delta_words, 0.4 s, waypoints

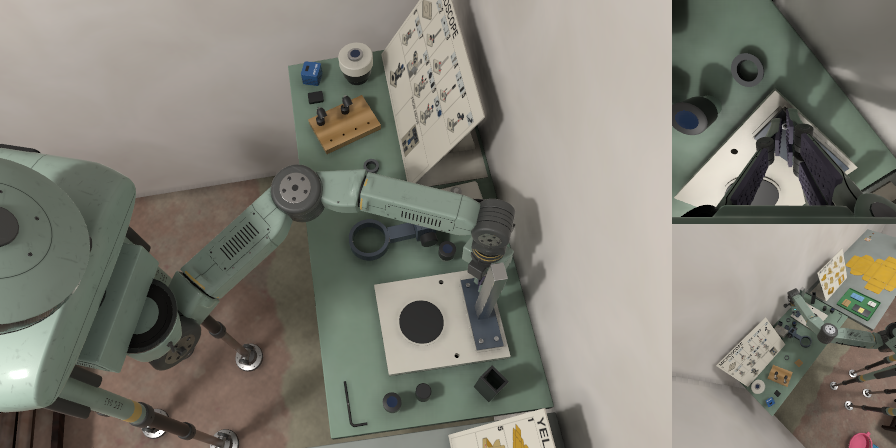R 194 1247 430, 3 100 -9, 78 -8 -62, 5. Base. Camera 1295, -9 90 42, 100 10 0

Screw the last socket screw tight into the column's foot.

R left 1 cw 6 open 11 B500500500
